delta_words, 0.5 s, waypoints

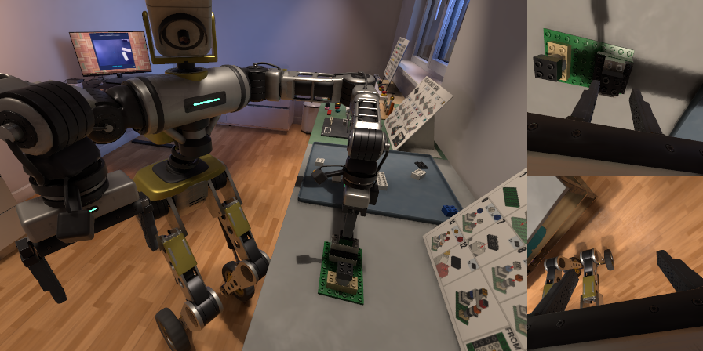R -211 295 251, 0 100 0, -70 0 -71, 110. L 204 423 480, 0 100 -1, 28 0 96, 43. Base. Camera 520, 0 51 86, 100 -1 0

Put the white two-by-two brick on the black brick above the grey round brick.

R right 0 L right 12 down 1 away 188 cw 1 open 5 B500500500
